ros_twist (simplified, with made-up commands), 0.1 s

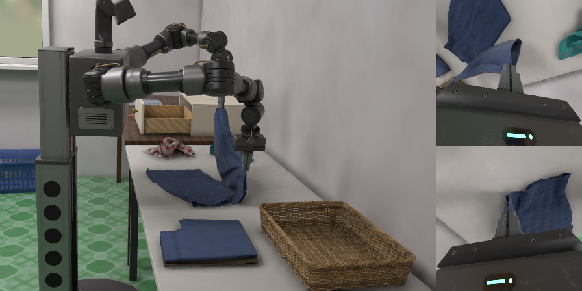R 573 -149 154, -2 17 -99, -99 -10 0, 3. L 527 290 296, 2 -21 -98, 63 76 -15, 2. Base. Camera 246 -1867 666, 12 96 -24, 99 -11 6

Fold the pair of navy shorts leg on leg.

right_twist: {linear: {x: 0.000, y: 0.000, z: 0.000}, angular: {x: 0.00, y: 0.00, z: 0.00}}
right_gripper: {position: 0.004}
left_twist: {linear: {x: 0.000, y: 0.000, z: 0.000}, angular: {x: 0.00, y: 0.00, z: 0.00}}
left_gripper: {position: 0.002}
cmd_vel: {linear: {x: 0.000, y: 0.000}, angular: {z: 0.00}}
